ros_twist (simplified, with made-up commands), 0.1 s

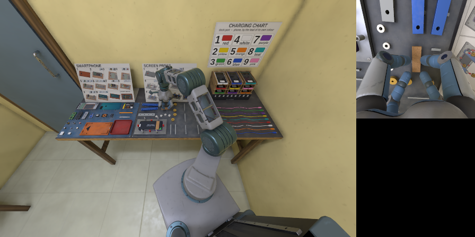R 634 -79 46, 0 0 -100, 39 -92 0, 34, tips 0 -27 157, 27 0 157, 0 27 157, -27 0 157. Base. Head -27 52. Camera 8 129 717, 55 -28 -79, -45 -89 0

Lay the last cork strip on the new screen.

twist: {linear: {x: 0.000, y: 0.000, z: 0.000}, angular: {x: 0.00, y: 0.00, z: 0.00}}
gripper: {position: 0.035}
thumb: {thumb_x: 0.000, thumb_y: 0.000, thumb_z: 0.000}
index: {index_x: 0.000, index_y: 0.000, index_z: 0.000}
middle: {middle_x: 0.000, middle_y: 0.000, middle_z: 0.000}
ring: {ring_x: 0.000, ring_y: 0.000, ring_z: 0.000}
cmd_vel: {linear: {x: 0.000, y: 0.000}, angular: {z: 0.00}}
head: {pan: 0.00, tilt: 0.00}
